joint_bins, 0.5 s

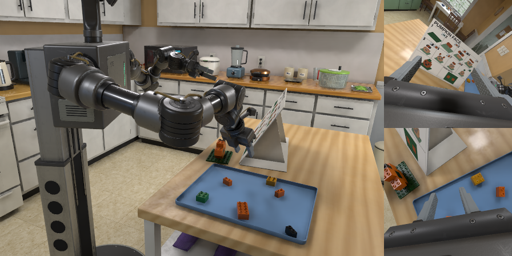R joints 78 29 -78 97 -63 -17 -83, 610 -79 119, 35 45 -82, 79 -61 0, 49. L joints 7 62 32 143 -67 -21 -48, 485 394 319, 92 -28 -28, -15 -90 40, 110. Torso joints 768. Camera 477 -1080 537, -6 95 -32, 100 7 2

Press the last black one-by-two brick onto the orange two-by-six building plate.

119 168 134 118 140 129 119 113 128 128 128 128 128 128 128 255 128
